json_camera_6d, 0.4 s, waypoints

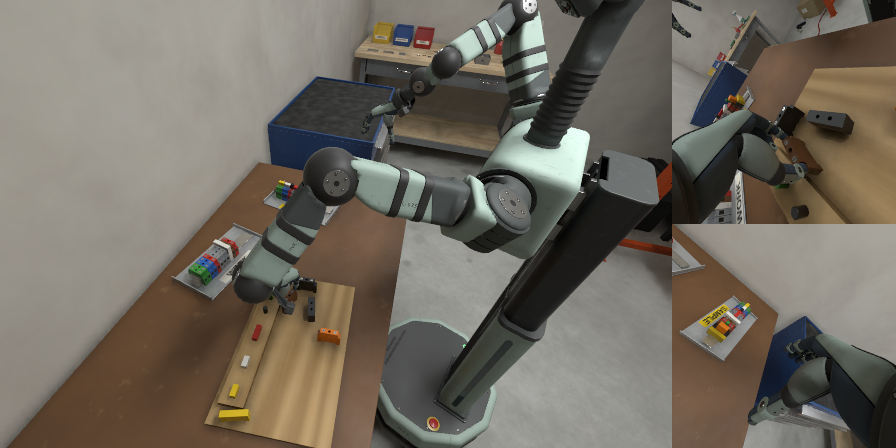R 129 -271 956, -5 74 68, -82 -42 40, 81, tips 13 -10 103, 18 89 104, 3 89 105, -11 90 102. L -117 177 779, -5 74 67, -44 59 -68, 24, tips 12 -13 104, 12 -64 105, 6 -36 61, -8 -34 54. Base. Camera 718, 5 -74 -68
{"right": {"position": [0.129, -0.271, 0.956], "rotation": [-0.576, 0.532, -0.620, -0.816, -0.420, 0.398], "gripper": 0.081, "thumb": [0.013, -0.010, 0.103], "index": [0.018, 0.089, 0.104], "middle": [0.003, 0.089, 0.105], "ring": [-0.011, 0.090, 0.102]}, "left": {"position": [-0.117, 0.177, 0.779], "rotation": [0.895, 0.329, -0.301, -0.443, 0.588, -0.676], "gripper": 0.024, "thumb": [0.012, -0.013, 0.104], "index": [0.012, -0.064, 0.105], "middle": [0.006, -0.036, 0.061], "ring": [-0.008, -0.034, 0.054]}, "base": [0.000, 0.000, 0.000]}

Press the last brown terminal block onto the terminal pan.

{"right": {"position": [0.129, -0.271, 0.957], "rotation": [-0.577, 0.532, -0.620, -0.816, -0.421, 0.397], "gripper": 0.081, "thumb": [0.013, -0.010, 0.103], "index": [0.018, 0.089, 0.104], "middle": [0.003, 0.089, 0.105], "ring": [-0.011, 0.090, 0.102]}, "left": {"position": [-0.115, 0.148, 0.752], "rotation": [0.892, 0.334, -0.305, -0.450, 0.585, -0.675], "gripper": 0.009, "thumb": [0.014, -0.027, 0.102], "index": [0.014, -0.050, 0.102], "middle": [0.006, -0.036, 0.056], "ring": [-0.008, -0.034, 0.051]}, "base": [0.000, 0.000, 0.000]}
